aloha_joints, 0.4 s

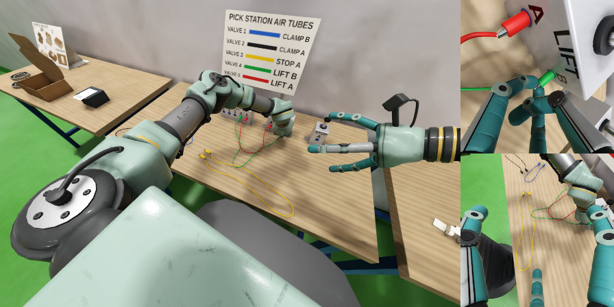R joints 60 34 -35 122 -116 95 -97, 437 -31 317, 9 81 -58, 83 -38 -40, 142, tips 0 -82 147, 71 41 147, -71 41 147. L joints 87 17 -116 66 -123 49 62, 715 115 49, 51 -8 -86, 85 19 49, 15, tips 0 -28 102, 9 -2 146, -9 -3 146. Torso joints 429. Base. Head 33 52. Camera 92 40 608, 52 33 -79, 54 -84 0
[1.520, 0.305, -2.033, 1.156, -2.140, 0.852, 1.082, 0.10, 0.000, -0.028, 0.102, 0.009, -0.002, 0.146, -0.009, -0.003, 0.146, 1.045, 0.597, -0.608, 2.131, -2.017, 1.661, -1.689, 1.00, 0.000, -0.082, 0.147, 0.071, 0.041, 0.147, -0.071, 0.041, 0.147, 0.429, 0.000, 0.000, 0.000, 0.569, 0.905]

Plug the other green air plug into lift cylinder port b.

[1.526, 0.312, -2.035, 1.180, -2.157, 0.856, 1.103, 0.00, 0.000, -0.028, 0.100, 0.003, -0.002, 0.142, -0.004, -0.002, 0.142, 1.045, 0.598, -0.606, 2.137, -2.018, 1.661, -1.685, 1.00, 0.000, -0.082, 0.147, 0.071, 0.041, 0.147, -0.071, 0.041, 0.147, 0.429, 0.000, 0.000, 0.000, 0.569, 0.905]
